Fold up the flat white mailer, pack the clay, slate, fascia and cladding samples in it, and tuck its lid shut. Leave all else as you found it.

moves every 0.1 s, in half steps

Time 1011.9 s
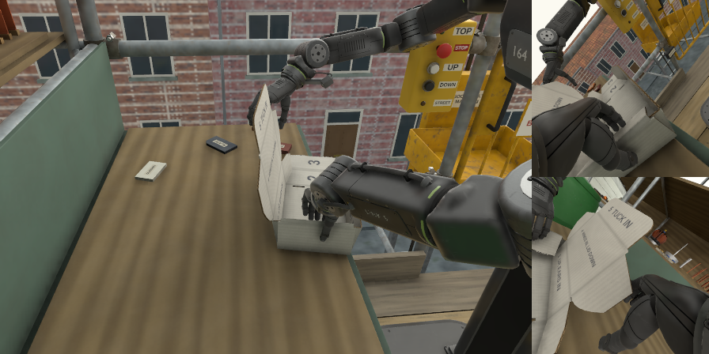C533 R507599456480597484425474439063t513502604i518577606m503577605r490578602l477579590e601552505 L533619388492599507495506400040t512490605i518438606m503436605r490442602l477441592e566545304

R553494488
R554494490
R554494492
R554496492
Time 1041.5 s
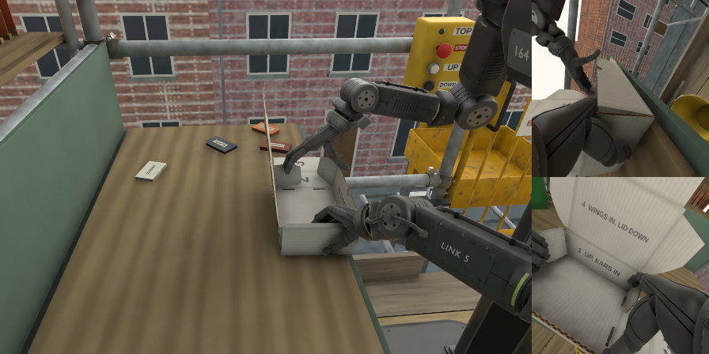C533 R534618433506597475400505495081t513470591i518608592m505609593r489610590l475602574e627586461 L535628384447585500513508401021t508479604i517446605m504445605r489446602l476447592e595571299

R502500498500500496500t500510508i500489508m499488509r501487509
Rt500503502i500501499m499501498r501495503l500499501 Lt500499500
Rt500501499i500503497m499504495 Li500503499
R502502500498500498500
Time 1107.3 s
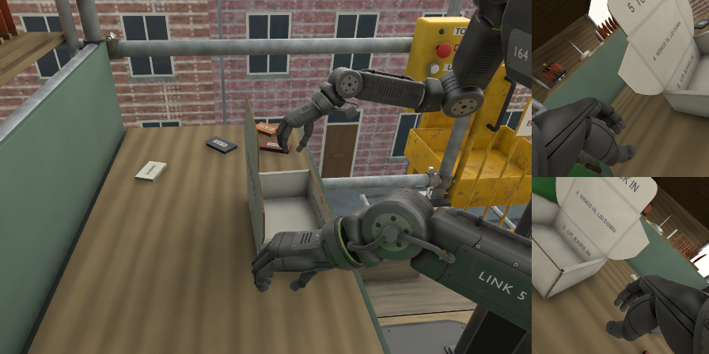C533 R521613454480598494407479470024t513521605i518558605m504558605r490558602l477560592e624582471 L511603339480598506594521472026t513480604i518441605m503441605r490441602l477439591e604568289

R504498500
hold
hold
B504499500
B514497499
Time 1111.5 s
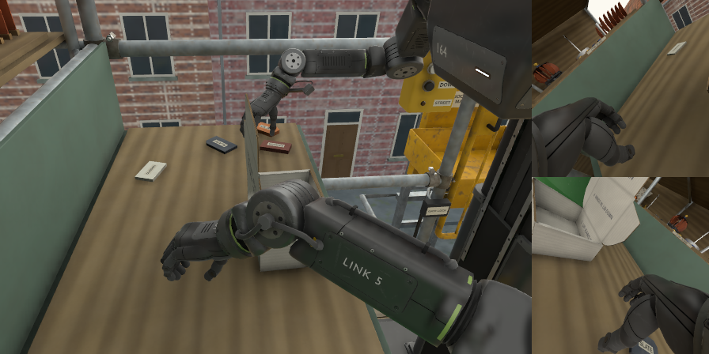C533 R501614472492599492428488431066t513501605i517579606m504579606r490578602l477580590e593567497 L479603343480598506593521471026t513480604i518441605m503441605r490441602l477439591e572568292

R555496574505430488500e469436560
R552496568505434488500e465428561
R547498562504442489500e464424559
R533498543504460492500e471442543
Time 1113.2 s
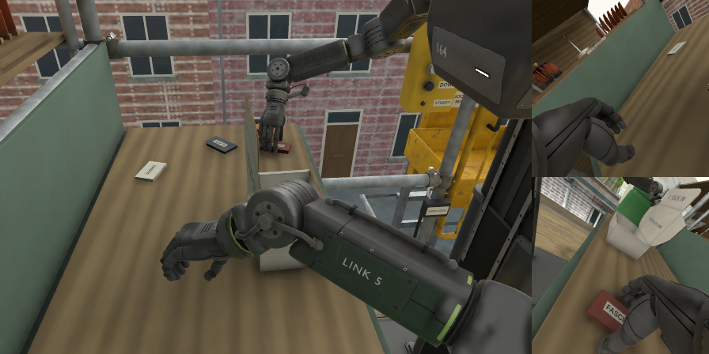C533 R512629488504600494473496404069t513499605i517580605m504580606r490581602l477581589e581558505 L479603343480598506593521471026t513480604i518441605m503441605r490441602l477439591e572568292

hold
hold
hold
Rt500503500i500495500m500495500r500496500l500488503
hold
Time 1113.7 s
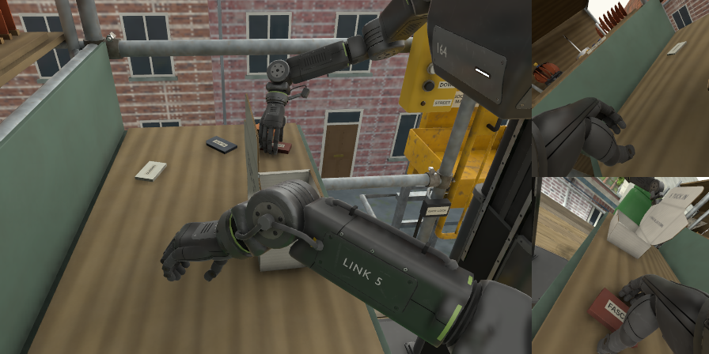C533 R512630488504600495473496404068t513499605i517579605m504579606r490580602l477578590e581558505 L479603343480598506593521471026t513480604i518441605m503441605r490441602l477439591e572568292

Rr500496500l500490502
Rt500504500i500495500m500495500r500496500l500494500
Rm500495500r500496500l500496500
Rt500504500i500495500m500495500r500496500l500496500
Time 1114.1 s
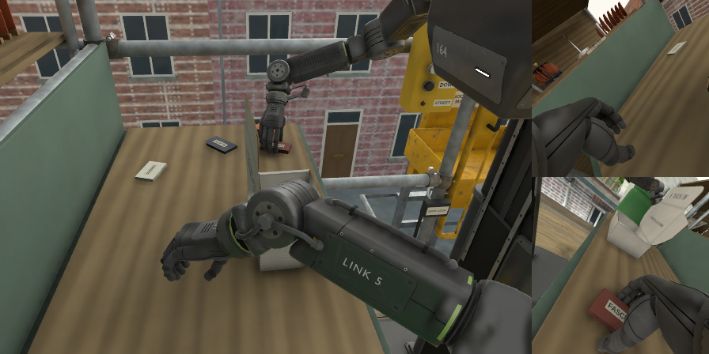C533 R512630488504600495473496404060t513501605i517573605m504574606r490575602l477567592e581558505 L479603343480598506593521471026t513480604i518441605m503441605r490441602l477439591e572568292

Rt500504500i500495500m500495500r500495500l500495500
Rt500504500i500495500m500495500r500495500
Rt500505500i500495500m500495500r500495500l500496500
Ri500495500m500495500r499495500l500495500
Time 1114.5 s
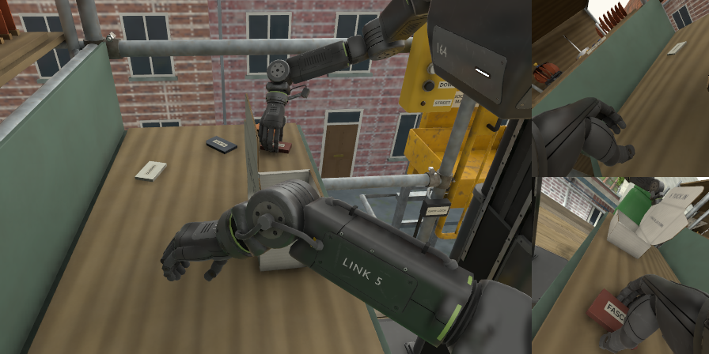C533 R512630488504600495473496404050t513504605i517567605m504567606r490569602l477561592e581558505 L479603343480598506593521471026t513480604i518441605m503441605r490441602l477439591e572568292

Rt500505500i500495500m500494500r499495500l500495500
Rt500505500i500495500m500494500r500495500l500495500
Rt500506500i500495500m500494500r500495500l500495500
Rt500501500i500495500m500499500r500494500l500495500
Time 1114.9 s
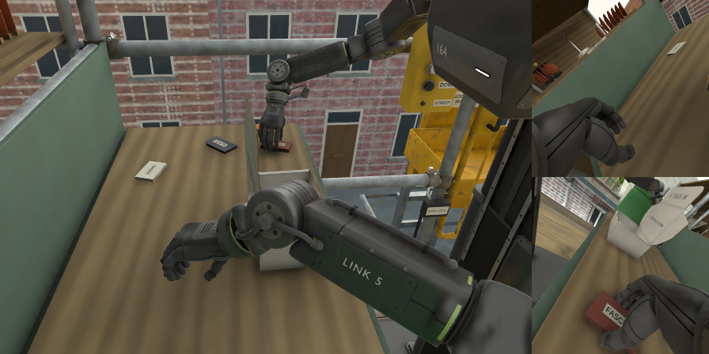C533 R512630488504600495473496404043t513506605i517561606m504561606r489562602l477555592e581558505 L479603343480598506593521471026t513480604i518441605m503441605r490441602l477439591e572568292

Rt500504500i500498500m500499499r500493500l500502500
Rt500510500i500497499m500498499
R502500499t501516499i500495499m500496499r500498499
Rr500497499
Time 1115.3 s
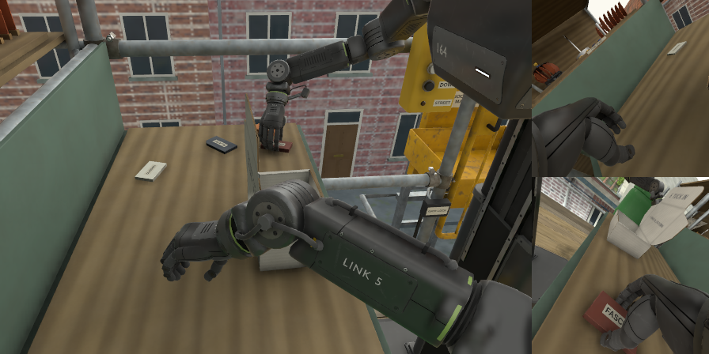C533 R512630488504600495473496404042t513506605i517560605m504560605r489559603l477556592e581558505 L479603343480598506593521471026t513480604i518441605m503441605r490441602l477439591e572568292

R502488499t500517499i500494499m500496499l500499500
R502468499t500516499r501498499
R503442497
R503420495i500493499
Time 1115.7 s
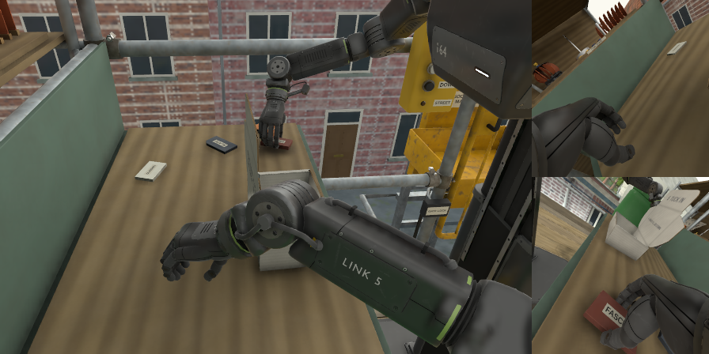C533 R512626488504600495473496404041t513507605i517560606m504560605r490560602l477556592e582556507 L479603343480598506593521471026t513480604i518441605m503441605r490441602l477439591e572568292

R508408478
R511404451500502500500
R517410415500504500500
R526418384500504500500
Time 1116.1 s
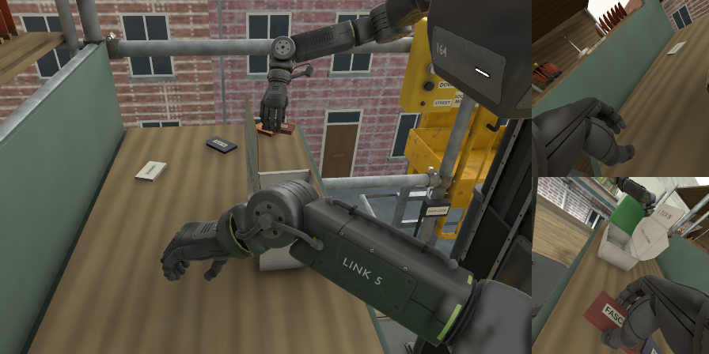C533 R514611482504600495472497404041t513507605i517560606m504560605r490560602l477556592e586548511 L479603344480598506593521471026t513480604i518441605m503441605r490441602l477439591e572568292

R530426365500506500500e514472514
R532428355e502476512
R533432352497506500500e488486507
R529438351497508500500
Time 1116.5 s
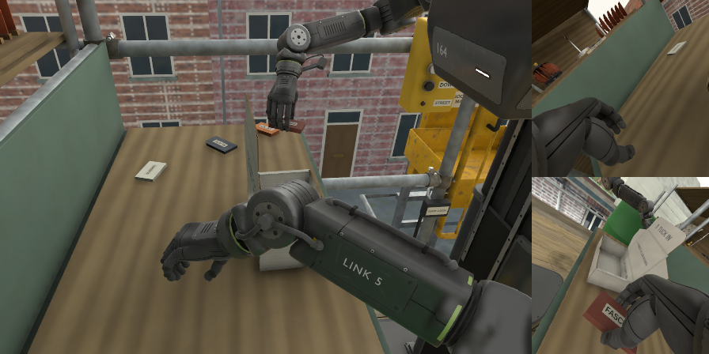C533 R518599459504600496470498405041t513507605i517560606m504560605r490560602l477556592e587544514 L479603343480598506593521471026t513480604i518441605m503441605r490441602l477439591e572568292

R522458349497512500500
R508488347497516500500t498515498i500493498r500499500e451576457
R495516345496520501500e453618425
R487532341497524503500e454642395
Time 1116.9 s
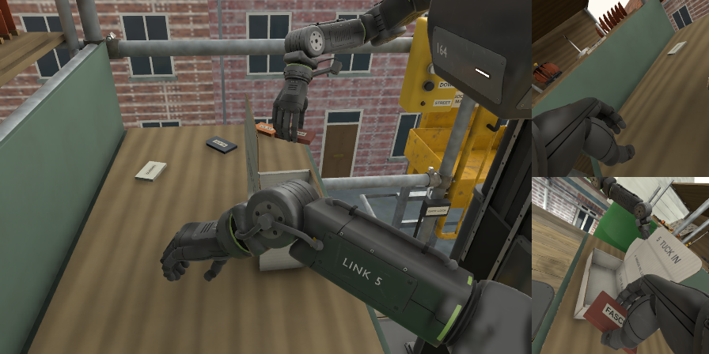C533 R521595438504600496463498407041t513507605i518560606m504560605r490560602l477556592e581553509 L479603343480598506593521471026t513480604i518441605m503441605r490441602l477439591e572568292

R483538340497524503500e455640375
R481540338498524501500e459628362
R483552355498522501500t501515499m500495499r500497499
R489570387500518503500
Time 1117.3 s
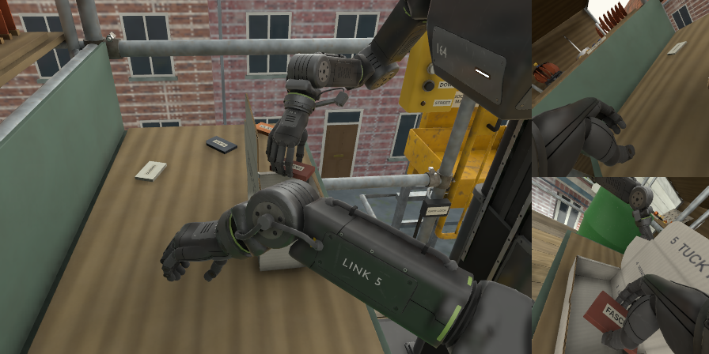C533 R518602412504600494451497413041t512507604i518560605m504560605r490561602l477556592e574574488 L479603343480598506593521471026t513480604i518441605m503441605r490441602l477439591e572568292

R494590427
R499604462
R500602484
R502588496
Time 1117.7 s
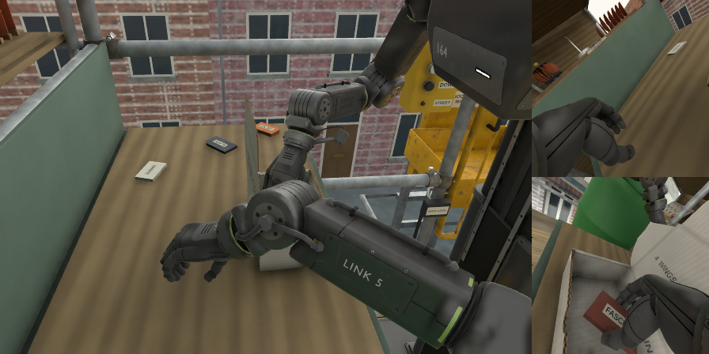C533 R517618400503600494446496416041t513507604i518560605m504560606r489560602l477556592e576580478 L479603343480598506593521471026t513480604i518441605m503441605r490441602l477439591e572568292

R502568499
R503548500
R503532500
hold
